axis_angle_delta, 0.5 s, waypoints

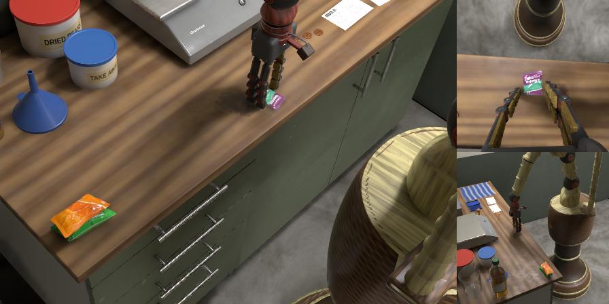R 494 -40 20, 0 0 -100, -10 99 0, 56. Camera -90 768 1032, 40 -48 -78, -71 -70 6

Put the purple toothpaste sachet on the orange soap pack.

position: 0.0 0.0 0.0; rotation: -0.03 0.08 1.00 1.6; gripper: 0.9
